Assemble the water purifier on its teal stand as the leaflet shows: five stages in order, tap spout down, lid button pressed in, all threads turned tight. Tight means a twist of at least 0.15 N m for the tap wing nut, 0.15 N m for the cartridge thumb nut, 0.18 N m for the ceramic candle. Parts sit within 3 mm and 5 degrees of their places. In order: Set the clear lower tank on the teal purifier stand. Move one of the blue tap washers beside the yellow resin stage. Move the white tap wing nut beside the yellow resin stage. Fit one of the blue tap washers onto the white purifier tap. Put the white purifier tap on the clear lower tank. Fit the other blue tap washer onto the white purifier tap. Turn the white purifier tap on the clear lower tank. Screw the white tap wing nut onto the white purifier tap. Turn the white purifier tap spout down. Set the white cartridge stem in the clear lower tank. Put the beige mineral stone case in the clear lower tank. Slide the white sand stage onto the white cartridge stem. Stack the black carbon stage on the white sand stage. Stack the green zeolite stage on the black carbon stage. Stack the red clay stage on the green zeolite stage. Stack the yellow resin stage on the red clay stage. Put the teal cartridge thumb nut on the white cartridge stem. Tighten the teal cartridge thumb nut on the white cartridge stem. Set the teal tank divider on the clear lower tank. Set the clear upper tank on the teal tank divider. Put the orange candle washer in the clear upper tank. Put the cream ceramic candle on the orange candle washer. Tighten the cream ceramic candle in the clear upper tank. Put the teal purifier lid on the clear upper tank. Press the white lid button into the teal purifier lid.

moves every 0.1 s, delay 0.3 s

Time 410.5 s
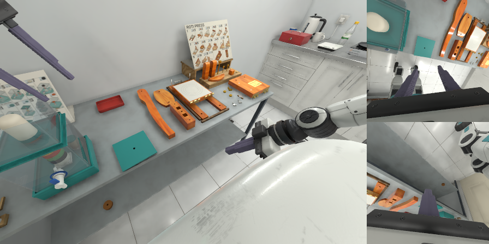C547 R538610321444581521464499407000e613495283 L420542323535592515542470586064e396506243 E468546

R465488543505516510500e466499540 L503486525502469483500
R466488543505516510500e460499538 L503486525501470483500
R466488542506515510500e459501535 L502486525501470483500
R466487542506515509500e463507531 L501488525502470483500
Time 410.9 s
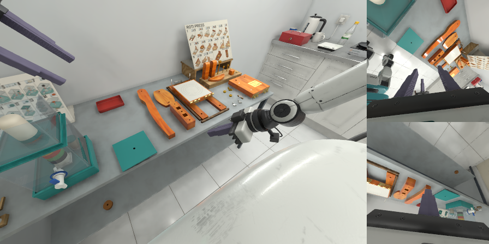C547 R522604339442572537446499416000e602493300 L422536335546581536491464593064e392508240 E468546

R468487541505515509500e466509526 L501490523502470483497
R474489536504513508500e457500520 L500494521502470484500
R479491529504510506500e443489514 L499496519502472485500
R487494516503506503500e457489506 L499497511501482490500
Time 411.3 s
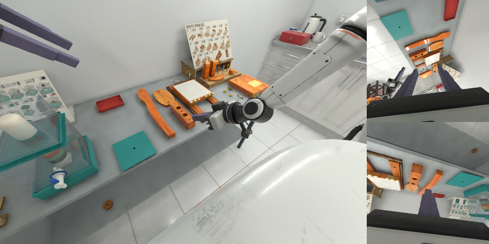C547 R506599356443561555428495430000e584494316 L423530346543569559442471576064e389509235 E468546

Re483496501
R501499501
hold
hold
